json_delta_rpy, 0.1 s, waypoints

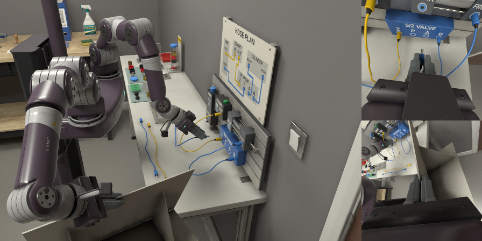R 224 -589 309, 49 61 -62, 36 -79 -49, 7. L 476 -73 156, 73 8 -68, 12 -99 0, 13. Base. Camera 367 -1121 847, 2 86 -51, 100 -2 0

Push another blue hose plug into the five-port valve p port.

{"right": {"position": {"x": -0.1, "y": 0.7, "z": 0.3}, "rotation": {"roll": 0.1, "pitch": -0.2, "yaw": 0.5}, "grip": 0.00}, "left": {"position": {"x": 30.4, "y": 19.3, "z": -70.0}, "rotation": {"roll": -0.4, "pitch": -0.1, "yaw": 2.7}, "grip": 0.00}, "base": {"forward": 0.5, "left": -0.7, "turn_left": 0.0}}
